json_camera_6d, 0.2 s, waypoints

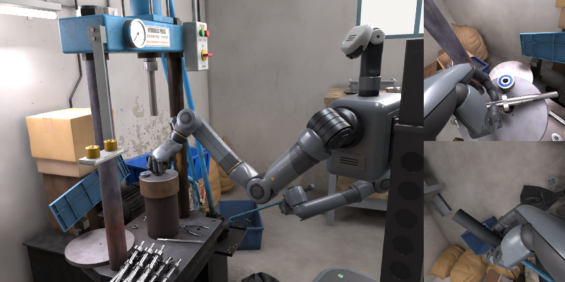R 345 271 1580, -18 -23 96, 23 93 27, 17, tips 17 30 124, 25 64 125, 6 64 125, -14 64 121. L -188 115 1226, -11 86 49, 72 -27 64, 0, tips 17 -33 108, 24 -53 109, 6 -45 63, -14 -43 56. Base. Camera 1168, -4 -97 -24
{"right": {"position": [0.345, 0.271, 1.580], "rotation": [0.956, -0.271, 0.111, 0.234, 0.934, 0.269], "gripper": 0.017, "thumb": [0.017, 0.030, 0.124], "index": [0.025, 0.064, 0.125], "middle": [0.006, 0.064, 0.125], "ring": [-0.014, 0.064, 0.121]}, "left": {"position": [-0.188, 0.115, 1.226], "rotation": [-0.684, -0.426, 0.592, 0.721, -0.271, 0.638], "gripper": 0.000, "thumb": [0.017, -0.033, 0.108], "index": [0.024, -0.053, 0.109], "middle": [0.006, -0.045, 0.063], "ring": [-0.014, -0.043, 0.056]}, "base": [0.000, 0.000, 0.000]}

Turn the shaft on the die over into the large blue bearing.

{"right": {"position": [0.345, 0.271, 1.580], "rotation": [0.956, -0.271, 0.111, 0.234, 0.934, 0.269], "gripper": 0.017, "thumb": [0.017, 0.030, 0.123], "index": [0.025, 0.064, 0.125], "middle": [0.006, 0.064, 0.124], "ring": [-0.014, 0.064, 0.121]}, "left": {"position": [-0.190, 0.091, 1.219], "rotation": [-0.661, -0.430, 0.615, 0.741, -0.243, 0.627], "gripper": 0.000, "thumb": [0.018, -0.037, 0.105], "index": [0.024, -0.049, 0.106], "middle": [0.006, -0.045, 0.063], "ring": [-0.013, -0.042, 0.057]}, "base": [0.000, 0.000, 0.000]}
